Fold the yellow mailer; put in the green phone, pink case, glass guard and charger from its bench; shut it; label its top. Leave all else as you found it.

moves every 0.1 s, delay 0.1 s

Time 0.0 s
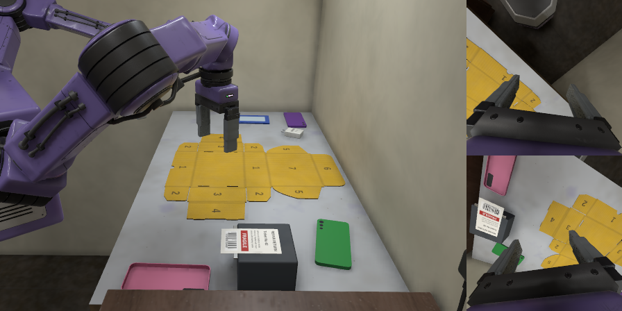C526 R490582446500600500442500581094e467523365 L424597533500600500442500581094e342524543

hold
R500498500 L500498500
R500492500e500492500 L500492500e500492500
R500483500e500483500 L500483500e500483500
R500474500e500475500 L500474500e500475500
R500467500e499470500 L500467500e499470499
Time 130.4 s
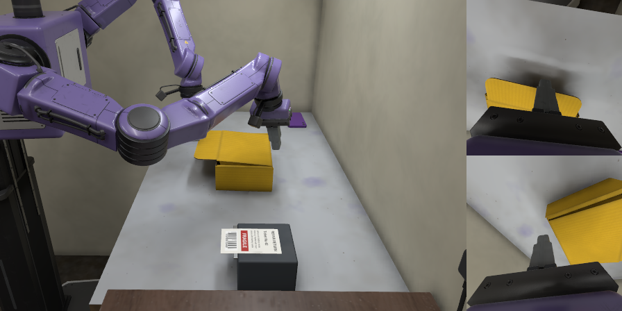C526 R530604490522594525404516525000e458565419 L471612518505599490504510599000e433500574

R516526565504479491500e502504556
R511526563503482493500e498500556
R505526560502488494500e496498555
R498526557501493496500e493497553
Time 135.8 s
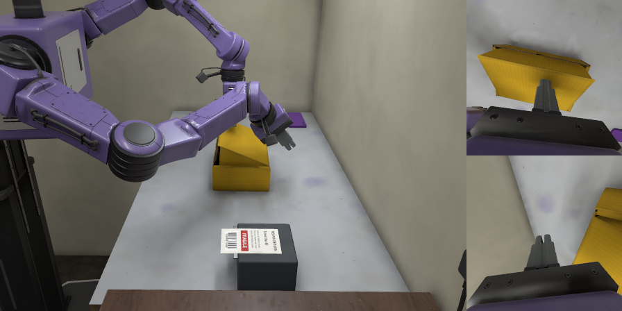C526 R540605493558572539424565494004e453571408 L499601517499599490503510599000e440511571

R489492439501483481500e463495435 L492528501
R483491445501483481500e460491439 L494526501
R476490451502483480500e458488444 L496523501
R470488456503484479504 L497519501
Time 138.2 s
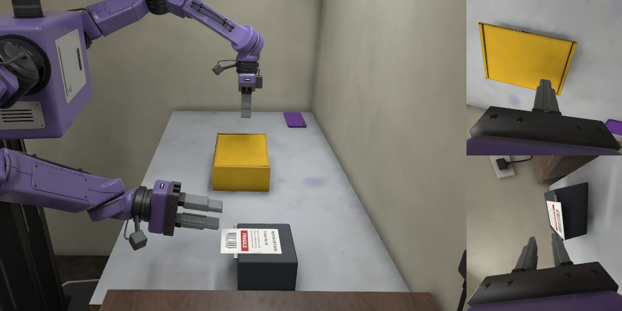C526 R491607406598521496479598502031e397541358 L509597528500599486503514599000e441514575

R495506494
hold
hold
hold
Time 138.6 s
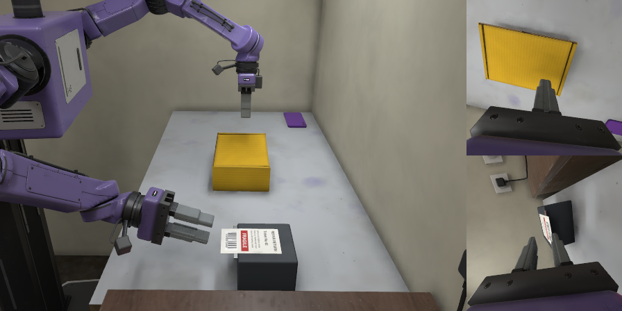C526 R488610403597524491476597502031e397541358 L509597528500599486503514599000e441514575

R509509499500500493500
R518517499499500488496
R526519499499500486500
R529515499499500489500
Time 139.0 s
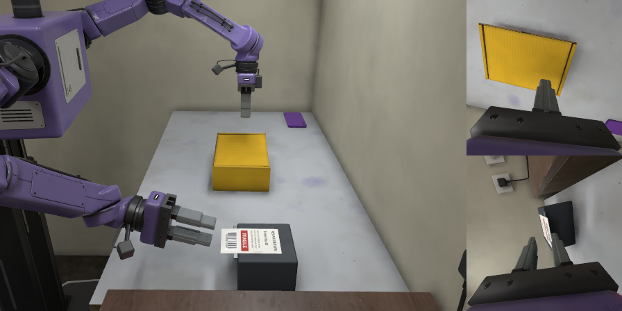C526 R491611403598519491481598502031e400545358 L509597528500599486503514599000e441514575

R522508499
R512503500
hold
R501500500500500499474
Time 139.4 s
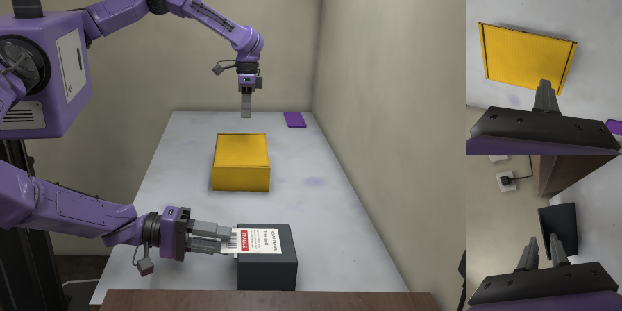C526 R498615402599510490490600501027e406552360 L509597528500599486503514599000e441514575

hold
hold
hold
hold
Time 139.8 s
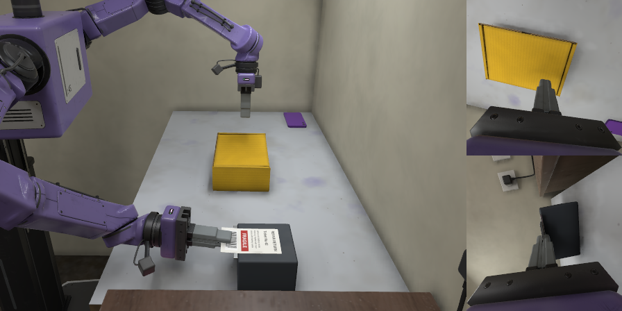C526 R498615403599508490492600500000e406552360 L509597528500599486503514599000e441514575

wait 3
R500502500
R500499500
R499494500
R496485500
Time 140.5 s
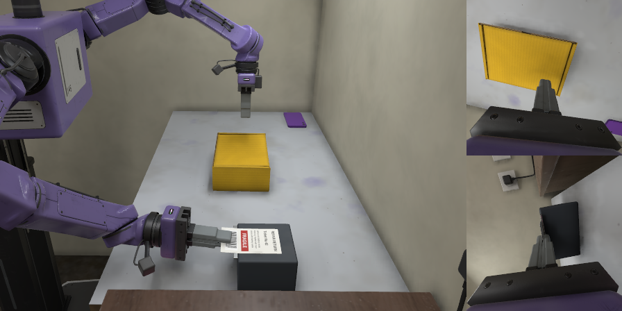C526 R498614403599508490492600500000e406552360 L509597528500599486503514599000e441514575

R492475500
R487465501
R484460501
R488468501
